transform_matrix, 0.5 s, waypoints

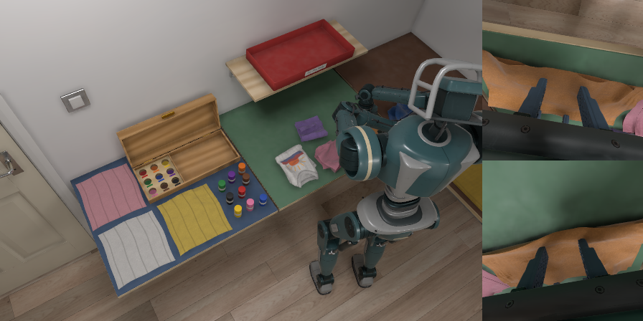R 465 -80 26, -29 -9 -95, 30 -95 0, 46. L 370 -106 30, 35 11 -93, -28 96 1, 46. Base. Camera -598 735 1570, 53 -10 -84, -17 -99 2
right matrix: 0.909 0.299 -0.290 0.465 0.286 -0.954 -0.087 -0.080 -0.303 -0.004 -0.953 0.026; gripper: 0.046
left matrix: -0.891 -0.282 0.355 0.370 -0.259 0.959 0.110 -0.106 -0.372 0.006 -0.928 0.030; gripper: 0.046
base: 0.000 0.000 0.000

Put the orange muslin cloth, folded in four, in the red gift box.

right matrix: 0.909 0.299 -0.289 0.465 0.287 -0.954 -0.087 -0.080 -0.301 -0.004 -0.954 0.010
left matrix: -0.892 -0.281 0.355 0.370 -0.259 0.960 0.110 -0.106 -0.372 0.006 -0.928 0.015
